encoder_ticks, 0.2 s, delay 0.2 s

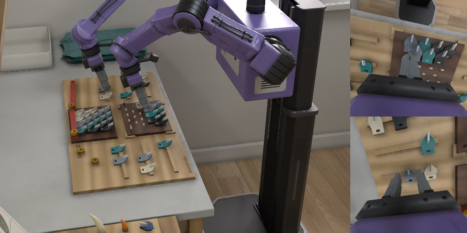R joints 123 18 22 77 -5 -84 42, 534 -243 53, -29 0 -96, 1 100 -1, 41. L joints 126 -13 39 81 5 -74 66, 419 -58 55, -29 0 -96, 2 100 0, 3. Torso joints 682. Base. Camera 707 1709 1044, -19 -84 -51, -98 22 0
3448,2253,2300,2925,1988,1094,2529,41,3483,1895,2494,2975,2106,1208,2799,3,682,0,0,2048

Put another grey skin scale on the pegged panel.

3429,2250,2297,2922,1979,1118,2523,18,3474,1891,2489,2975,2100,1220,2794,0,682,0,0,2048
